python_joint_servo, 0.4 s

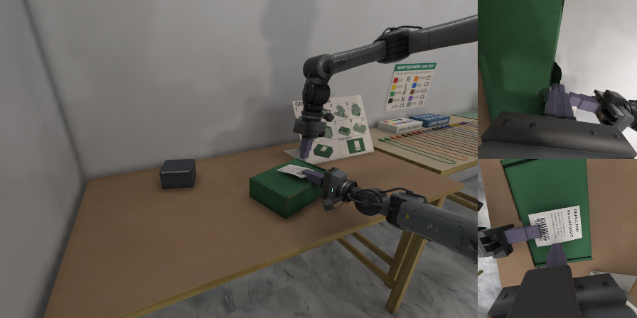R joints 79 9 -97 74 -72 -5 72, 511 9 138, 1 13 -99, 99 -15 -1, 0. L joints -3 14 -55 87 48 8 -74, 473 53 93, 99 -15 0, 0 0 100, 0. Torso joints 508. Base. Camera 181 713 461, 61 -67 -41, -74 -67 -1
right.servo_j([1.378, 0.164, -1.690, 1.284, -1.250, -0.091, 1.253])
right.gripper.move(0.000)
left.servo_j([-0.061, 0.253, -0.968, 1.517, 0.839, 0.132, -1.293])
left.gripper.move(0.000)
torso.move(0.508)
base.move(0.000, 0.000, 0.000)

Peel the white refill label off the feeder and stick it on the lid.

right.servo_j([1.390, -0.040, -1.734, 0.909, -1.242, 0.009, 1.106])
left.servo_j([-0.061, 0.253, -0.968, 1.519, 0.837, 0.130, -1.294])
